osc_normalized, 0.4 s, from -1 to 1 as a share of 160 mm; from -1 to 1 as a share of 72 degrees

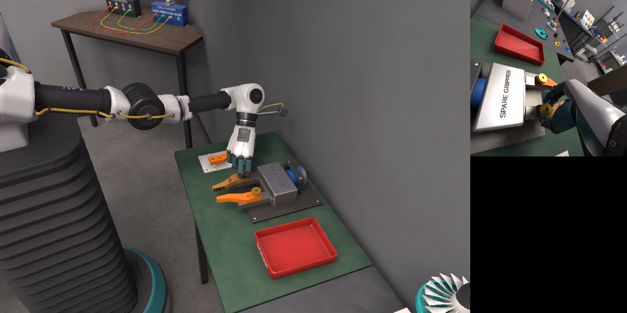R 560 -267 78, 0 0 -100, -63 -77 0, 25, tips 15 27 124, 24 67 125, 6 67 125, -10 40 66, -21 39 60. Base. Camera 180 -894 751, 37 67 -65, 88 -47 1

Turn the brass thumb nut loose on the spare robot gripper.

[0.000, -0.002, -0.004, 0.003, 0.002, 0.127, 0.63, 0.001, 0.040, -0.011, -0.005, -0.016, -0.002, 0.000, -0.020, -0.004, 0.000, 0.000, -0.007, -0.004, 0.001, -0.007, 0.000, 0.000, 0.000]
